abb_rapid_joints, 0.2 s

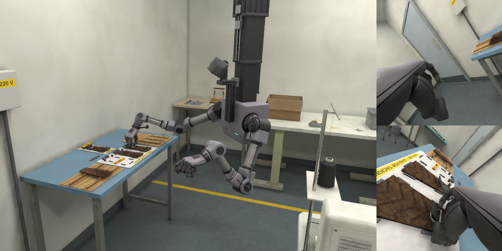R joints 49 37 55 56 -85 -55, 617 -533 9, 5 -1 -100, 80 60 4, 19, tips 15 23 108, 23 69 110, 5 45 63, -12 43 56, -28 41 50. L joints 18 11 131 7 -83 7, 548 301 131, 47 0 -88, -88 0 -47, 23, tips 15 -20 108, 23 -72 109, 5 -44 74, -11 -40 66, -27 -37 60. Torso joints 318. Base. Camera 1046 1509 773, -38 -88 -28, -92 40 1
T_ROB_R: MoveAbsJ [49.1,37.3,55.2,56.4,-84.9,-55.0], vmax, fine, tool0;
T_ROB_R: g_MoveTo 19.1;
T_ROB_R: Set_thumb [14.6,22.7,108.3];
T_ROB_R: Set_index [22.9,68.7,109.8];
T_ROB_R: Set_middle [5.0,45.0,62.6];
T_ROB_R: Set_ring [-11.8,43.3,55.6];
T_ROB_R: Set_little [-27.9,40.6,50.4];
T_ROB_L: MoveAbsJ [18.2,10.8,130.5,7.4,-83.2,7.1], vmax, fine, tool0;
T_ROB_L: g_MoveTo 23.0;
T_ROB_L: Set_thumb [15.2,-20.0,108.1];
T_ROB_L: Set_index [23.2,-72.1,109.4];
T_ROB_L: Set_middle [5.0,-43.8,74.0];
T_ROB_L: Set_ring [-11.3,-39.8,66.1];
T_ROB_L: Set_little [-27.0,-37.4,59.7];
Set_torso [317.9];
Set_base [0.0,0.0,0.0];

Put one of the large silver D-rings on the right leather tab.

T_ROB_R: MoveAbsJ [50.9,36.9,52.3,56.0,-85.3,-55.9], vmax, fine, tool0;
T_ROB_R: g_MoveTo 3.9;
T_ROB_R: Set_thumb [15.2,27.6,106.6];
T_ROB_R: Set_index [22.9,63.7,107.9];
T_ROB_R: Set_middle [5.0,44.5,62.8];
T_ROB_R: Set_ring [-11.6,42.5,56.0];
T_ROB_R: Set_little [-27.6,40.7,50.4];
T_ROB_L: g_MoveTo 23.2;
T_ROB_L: Set_thumb [14.9,-20.1,108.4];
T_ROB_L: Set_middle [5.0,-43.8,74.1];
T_ROB_L: Set_ring [-11.6,-39.8,65.5];
T_ROB_L: Set_little [-27.2,-37.3,59.7];
